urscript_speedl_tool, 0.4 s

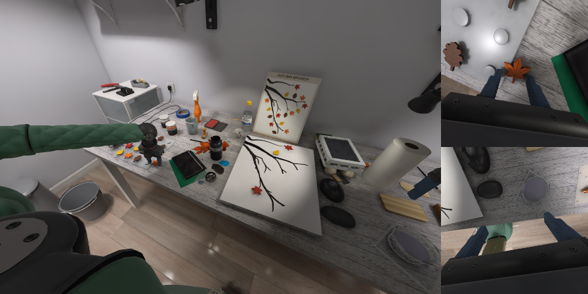R 561 356 201, 0 100 0, 93 0 -36, 110. L -360 614 579, -12 99 4, 97 12 -20, 49. Base. Head 21 41. Camera 1397, 0 66 75, 100 0 0

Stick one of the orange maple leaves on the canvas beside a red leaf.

speedl(in_tool([0.000, 0.000, 0.000, 0.00, 0.00, 0.00]), a=5) # right
rq_move(0) # right
speedl(in_tool([0.000, 0.000, 0.011, 0.00, 0.00, 0.00]), a=5) # left
rq_move(142) # left
set_base([0.000, 0.000, 0.000])
set_head([0.00, 0.00])
